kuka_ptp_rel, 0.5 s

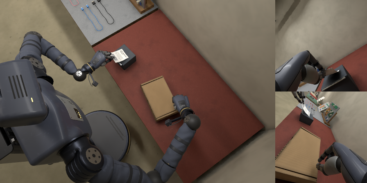R joints 32 44 -27 92 84 -69 -46, 550 -220 121, 7 16 -99, 42 89 17, 0, tips 15 38 125, 16 56 126, 6 44 74, -10 40 66, -21 39 60. L joints 20 62 -78 133 -58 -79 104, 438 227 137, 77 6 -64, -64 -5 -77, 0, tips 15 -39 124, 17 -50 125, 6 -44 68, -10 -41 60, -22 -41 54. Torso joints 714. Base. Camera 263 -318 1115, 16 27 -95, 80 -60 -4

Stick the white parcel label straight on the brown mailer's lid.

R: PTP_REL {A1 -0.07, A2 0.05, A3 0.00, A4 0.21, A5 -0.07, A6 0.05, A7 0.13}
L: PTP_REL {A1 4.66, A2 -11.99, A3 0.16, A4 -1.83, A5 0.22, A6 -0.30, A7 -8.69}
L: SET_thumb({thumb_x 1.2, thumb_y -8.2, thumb_z -3.0})
L: SET_index({index_x 0.6, index_y 6.7, index_z -3.6})
L: SET_middle({middle_x 0.0, middle_y -0.9, middle_z -2.6})
L: SET_ring({ring_x -0.1, ring_y -1.6, ring_z -3.1})
L: SET_little({little_x -0.3, little_y -1.0, little_z -2.1})
